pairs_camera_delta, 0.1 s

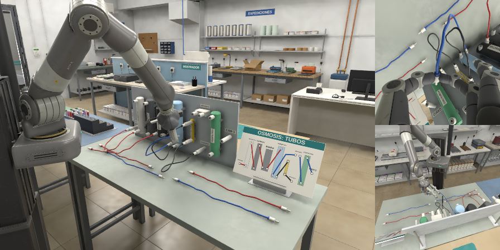R -70 55 1231, 11 66 74, -28 -70 66, 6, tips 0 -17 158, 30 94 177, 0 12 161, -30 94 176. Base. Camera 670, -1 -95 -31

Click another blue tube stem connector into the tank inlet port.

position x=+15 y=-36 z=+33 rotation rx=+5.9 ry=-12.6 rz=-3.4 grip=-6 thumb thumb_x=+0 thumb_y=+22 thumb_z=-16 index index_x=+0 index_y=+0 index_z=+0 middle middle_x=+0 middle_y=-35 middle_z=-28 ring ring_x=+0 ring_y=+0 ring_z=+0 | base forward=+0 left=+0 turn_left=+0.0
